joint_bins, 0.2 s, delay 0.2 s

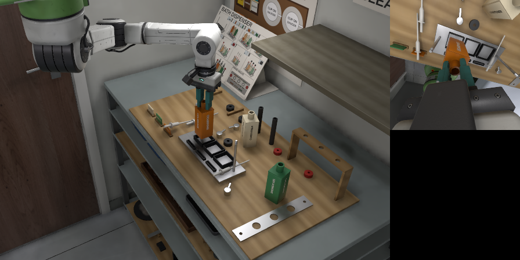R joints -57 72 89 103 -73 -95 -75, 763 19 190, -1 0 -100, 49 -87 0, 22. Torso joints 570. Base. Camera 154 -934 950, 41 68 -61, 86 -51 0

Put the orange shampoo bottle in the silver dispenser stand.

128 128 128 128 128 128 128 30 128 128 128 128
